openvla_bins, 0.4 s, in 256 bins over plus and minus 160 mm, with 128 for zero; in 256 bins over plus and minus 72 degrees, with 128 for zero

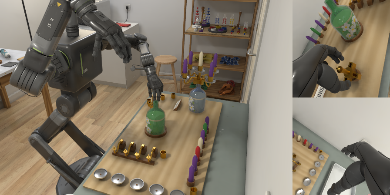R -109 -133 792, 2 88 48, 93 15 -32, 96, tips 15 -12 123, 21 106 124, 4 106 125, -13 107 122, -28 104 102. L 40 3 1479, 2 88 48, -41 -43 81, 55, tips 15 -12 124, 24 -82 125, 6 -82 125, -10 -40 66, -21 -39 60. Base. Camera 1571, -2 -88 -48

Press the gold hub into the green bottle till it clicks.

128 128 128 128 128 128 255 128 128 128 128 128 128 128 128 128 128 128 128 128 128 128 128 131 130 128 128 128 148 128 128 128 128 128 128 128 128 128 128 128 128 128 128 128 128 128 128
